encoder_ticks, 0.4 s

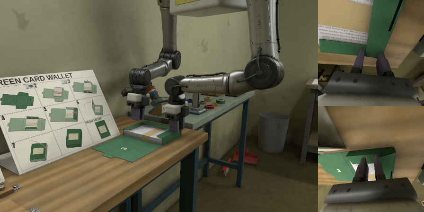R joints -17 16 -30 107 3 -78 99, 248 -141 65, 11 5 -99, -91 -40 -12, 18. L joints -2 17 -68 99 8 -83 1, 147 12 44, -6 -3 -100, -92 -39 7, 33. Torso joints 636. Base. Camera 737 812 363, -52 -82 -23, -85 53 1
1853,2227,1708,3270,2087,1159,3175,18,2024,2238,1273,3179,2139,1107,2064,33,636,0,0,2048

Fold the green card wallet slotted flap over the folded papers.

1726,2269,1708,3314,2003,1401,3224,0,2024,2239,1273,3170,2136,1111,2064,33,636,0,0,2048
